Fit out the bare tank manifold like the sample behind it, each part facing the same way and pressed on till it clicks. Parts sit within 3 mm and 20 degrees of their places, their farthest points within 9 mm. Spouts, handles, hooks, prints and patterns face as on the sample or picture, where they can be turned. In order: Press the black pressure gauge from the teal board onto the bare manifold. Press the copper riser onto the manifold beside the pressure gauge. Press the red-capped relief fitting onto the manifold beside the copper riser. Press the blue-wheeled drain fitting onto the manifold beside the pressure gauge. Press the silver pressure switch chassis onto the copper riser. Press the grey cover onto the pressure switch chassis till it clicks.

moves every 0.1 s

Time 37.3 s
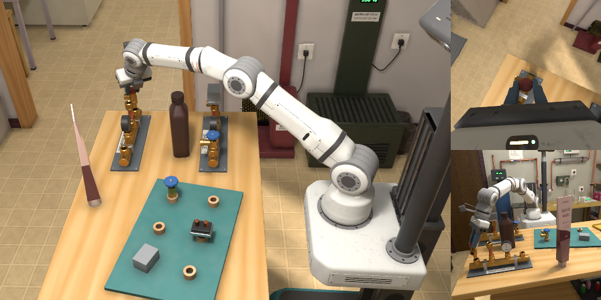C540 R423726602477587542587500549027e519670533

hold
hold
hold
hold
R501504500500500501500
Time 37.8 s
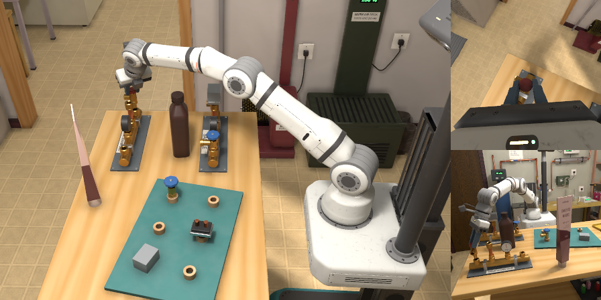C540 R423726602476587542587500549027e519670533

R501508500499500501500
R501513500499500501500
R500516500
R500518500
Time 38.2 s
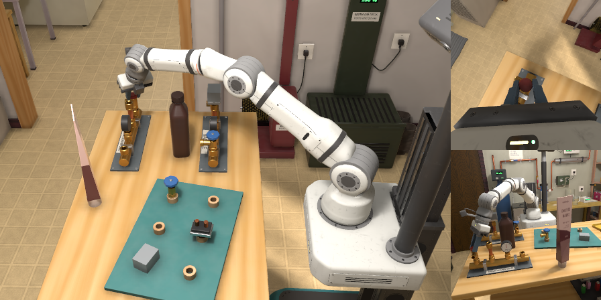C540 R423732602475587542587502549027e519670533

R500518501
R499522501
R499528502
R498528502
